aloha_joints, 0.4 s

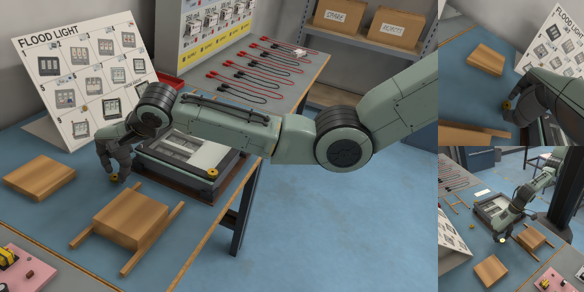R joints -26 33 62 -20 -64 35, 742 265 22, 0 0 -100, 100 -9 0, 15, tips 19 32 148, 20 80 149, 8 54 76, -14 52 67. Torso joints 630. Base. Camera 219 690 576, 42 -71 -57, -81 -58 13
[-0.446, 0.573, 1.088, -0.352, -1.113, 0.607, 0.13, 0.019, 0.032, 0.148, 0.020, 0.080, 0.149, 0.008, 0.054, 0.076, -0.014, 0.052, 0.067, 0.630, 0.000, 0.000, 0.000]

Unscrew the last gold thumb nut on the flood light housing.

[-0.445, 0.551, 1.354, -0.322, -1.342, 0.520, 0.13, 0.020, 0.031, 0.149, 0.020, 0.080, 0.149, 0.008, 0.050, 0.085, -0.014, 0.048, 0.077, 0.630, 0.000, 0.000, 0.000]
